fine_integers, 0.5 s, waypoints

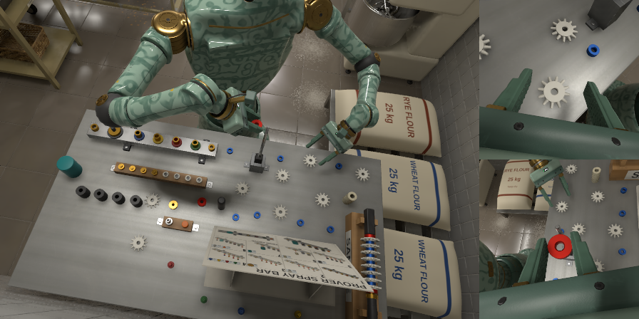R 459 -71 321, 9 69 -71, 99 -13 0, 31. L 491 179 64, 18 -69 -70, -97 -24 -1, 70. Base. Camera 850 -275 1029, -38 17 -91, 27 96 6
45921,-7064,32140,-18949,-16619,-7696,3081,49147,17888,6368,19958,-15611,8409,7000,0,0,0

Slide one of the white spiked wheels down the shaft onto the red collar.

46366,-3393,30629,-18965,-16611,-7717,5,49051,17831,2365,20041,-15532,8437,7000,-2,-3,-2
